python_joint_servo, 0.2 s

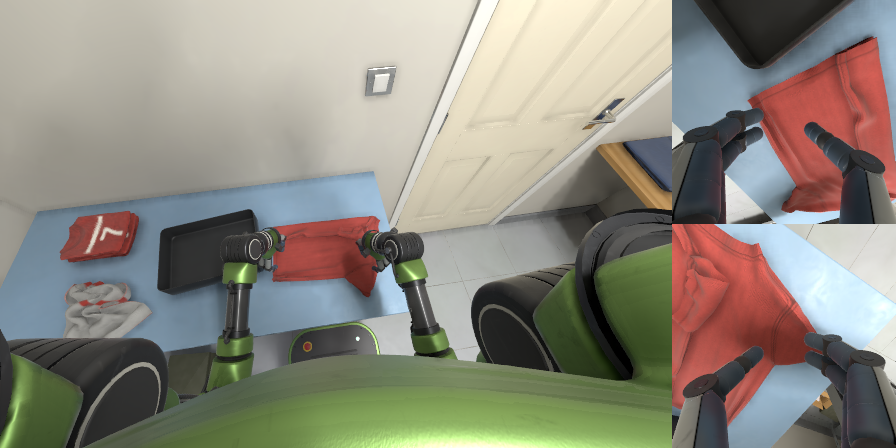R joints -5 -25 129 -160 69 -31, 358 -161 925, 0 1 -100, -83 -56 -1, 45, tips 0 -31 145, 12 30 146, -12 30 147. L joints -8 -16 123 17 -70 155, 408 146 924, 0 0 -100, 84 -54 0, 45, tips 0 31 145, 12 -30 147, -12 -30 146. Torso joints 716. Base. Head -8 62. Camera 95 -9 1703, 46 -7 -88, -14 -99 0
right.servo_j([-0.084, -0.433, 2.248, -2.790, 1.199, -0.538])
right.gripper.move(0.045)
right.move_thumb(0.000, -0.031, 0.145)
right.move_index(0.012, 0.030, 0.146)
right.move_middle(-0.012, 0.030, 0.147)
left.servo_j([-0.135, -0.285, 2.140, 0.291, -1.216, 2.698])
left.gripper.move(0.045)
left.move_thumb(0.000, 0.031, 0.145)
left.move_index(0.012, -0.030, 0.147)
left.move_middle(-0.012, -0.030, 0.146)
torso.move(0.716)
base.move(0.000, 0.000, 0.000)
head.move(-0.141, 1.083)

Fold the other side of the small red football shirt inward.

right.servo_j([-0.108, -0.570, 2.342, -2.793, 1.155, -0.539])
right.move_index(0.012, 0.031, 0.146)
right.move_middle(-0.012, 0.031, 0.147)
left.servo_j([-0.136, -0.359, 2.217, 0.305, -1.235, 2.677])
left.move_index(0.012, -0.031, 0.147)
left.move_middle(-0.012, -0.031, 0.147)
